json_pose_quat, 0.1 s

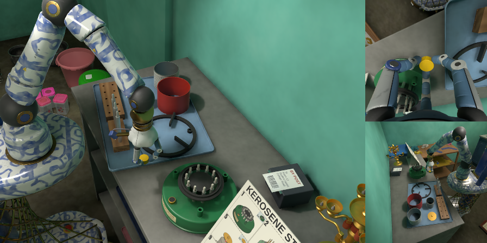R 413 -135 124, -1 1 -100, 62 78 0, 26, tips 0 -20 146, 18 11 146, -19 10 147. Base. Camera 284 -960 1052, 22 70 -68, 96 -26 4
{"arm": {"position": [0.413, -0.135, 0.124], "rotation": [0.004, -0.329, -0.944, -0.002], "gripper": 0.026, "thumb": [0.000, -0.020, 0.146], "index": [0.018, 0.011, 0.146], "middle": [-0.019, 0.010, 0.147]}, "base": [0.000, 0.000, 0.000]}

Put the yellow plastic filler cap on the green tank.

{"arm": {"position": [0.426, -0.168, 0.134], "rotation": [0.004, -0.402, -0.916, 0.002], "gripper": 0.011, "thumb": [0.000, -0.012, 0.143], "index": [0.008, 0.004, 0.141], "middle": [-0.006, 0.003, 0.141]}}
